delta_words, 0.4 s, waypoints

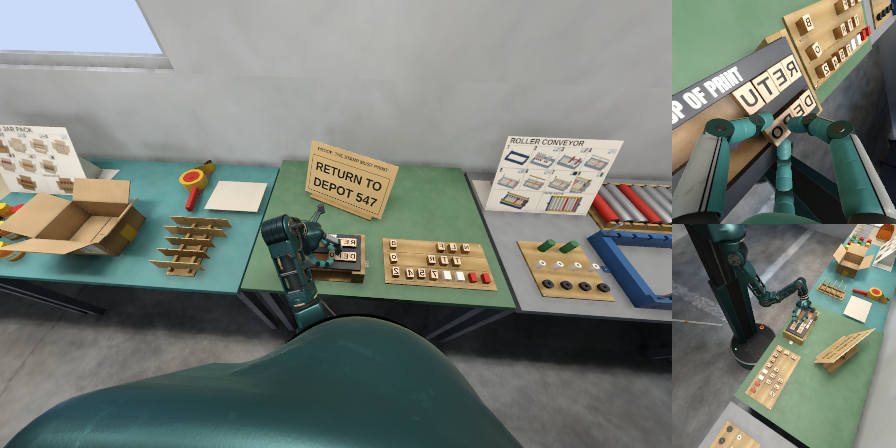R -8 625 346, 63 78 -4, 33 -32 -89, 25, tips 0 -24 152, 12 7 148, -22 13 152. Base. Camera 1554, 0 81 59, 100 0 0

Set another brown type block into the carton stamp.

R near 1 open 8t500496500i503502500m497502500 B500500500
